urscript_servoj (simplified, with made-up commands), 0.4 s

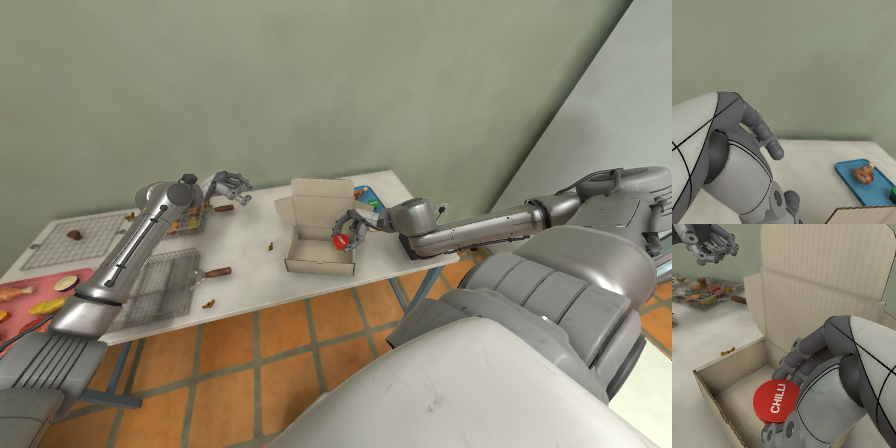R joints -22 86 -22 134 -3 -21 116, 442 -338 131, 18 56 -81, 98 -20 8, 38, tips 14 21 134, 26 77 136, 7 74 135, -11 46 60. L joints 60 12 -42 72 75 -44 37, 720 -197 212, -33 -75 -58, -89 45 -7, 21, tips 15 -25 122, 17 -77 123, 7 -47 80, -11 -44 71. Torso joints 748. Base. Head -39 46. Camera 118 -54 648, 54 -44 -72, -63 -78 0
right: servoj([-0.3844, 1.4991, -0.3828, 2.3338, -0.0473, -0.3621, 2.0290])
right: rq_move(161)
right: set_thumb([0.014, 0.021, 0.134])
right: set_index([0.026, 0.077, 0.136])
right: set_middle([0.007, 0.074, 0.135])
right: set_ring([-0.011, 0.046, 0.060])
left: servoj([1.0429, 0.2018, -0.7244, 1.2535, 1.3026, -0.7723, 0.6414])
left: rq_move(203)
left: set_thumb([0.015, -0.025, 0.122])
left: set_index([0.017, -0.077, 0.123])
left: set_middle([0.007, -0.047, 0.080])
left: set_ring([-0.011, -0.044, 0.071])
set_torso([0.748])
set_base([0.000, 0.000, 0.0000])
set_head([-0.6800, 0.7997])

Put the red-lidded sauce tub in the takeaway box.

right: servoj([0.0551, 1.2449, -0.7285, 2.3100, 0.0118, -0.7791, 1.9853])
right: rq_move(197)
right: set_thumb([0.014, 0.033, 0.132])
right: set_index([0.025, 0.071, 0.135])
right: set_middle([0.007, 0.070, 0.133])
left: servoj([1.0429, 0.2026, -0.7243, 1.2569, 1.3019, -0.7733, 0.6439])
left: set_index([0.017, -0.077, 0.124])
left: set_middle([0.007, -0.047, 0.081])
set_base([0.000, 0.000, 0.0004])
set_head([-0.6771, 0.7983])
